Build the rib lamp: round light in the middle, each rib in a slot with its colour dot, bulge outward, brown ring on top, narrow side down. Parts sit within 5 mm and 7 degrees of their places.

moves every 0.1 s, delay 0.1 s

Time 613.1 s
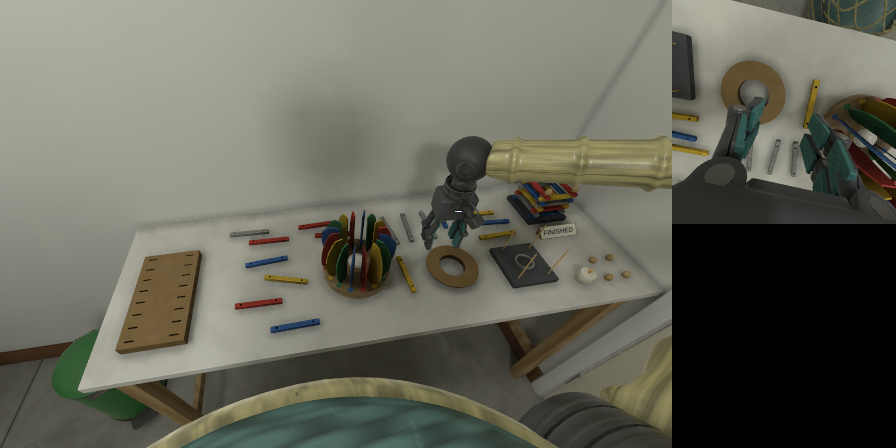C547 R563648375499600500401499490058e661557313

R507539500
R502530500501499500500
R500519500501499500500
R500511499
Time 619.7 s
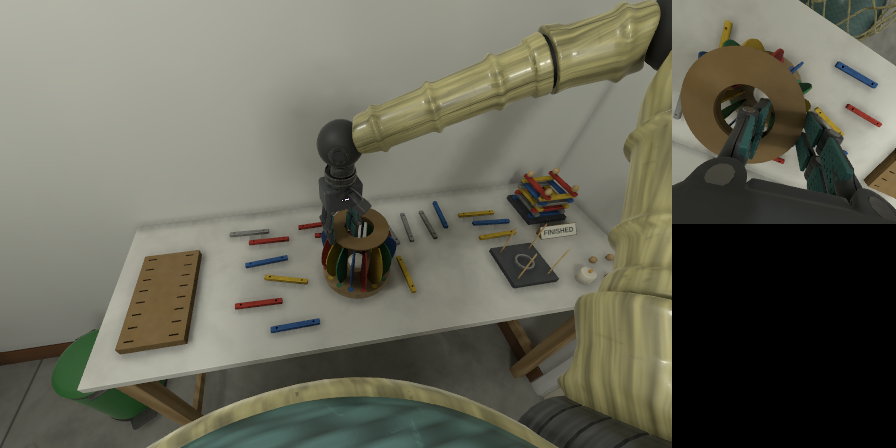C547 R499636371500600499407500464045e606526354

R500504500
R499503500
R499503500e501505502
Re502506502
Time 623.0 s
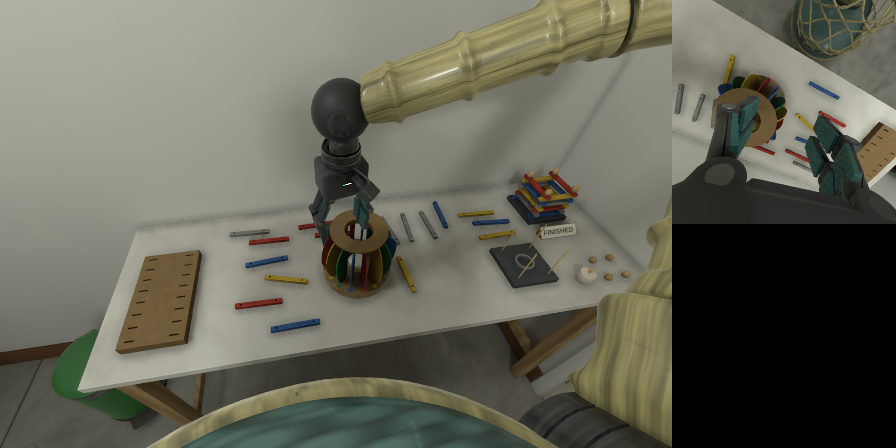C547 R499611353500600500407500464072e612514344

hold
hold
hold
hold
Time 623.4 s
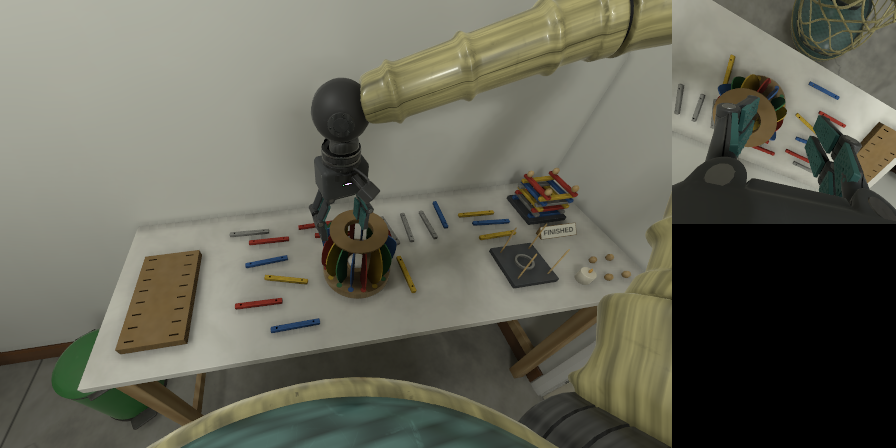C547 R499611353500600500407500464072e612514344

hold
hold
hold
hold
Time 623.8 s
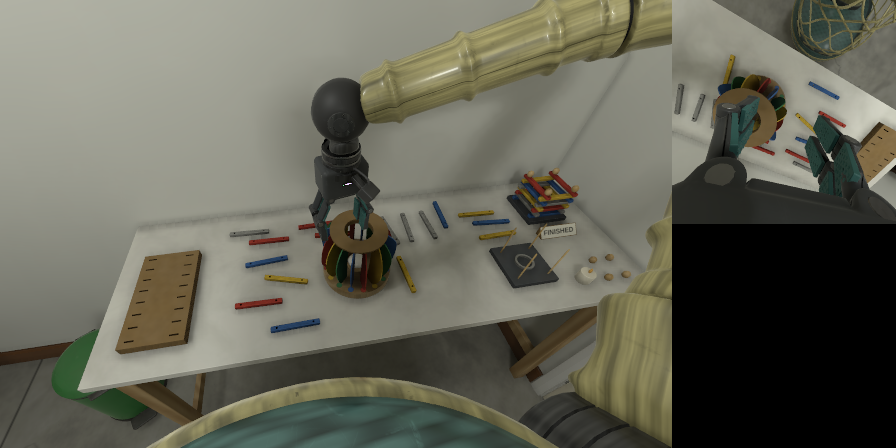C547 R499611353500600500407500464072e612514344

done
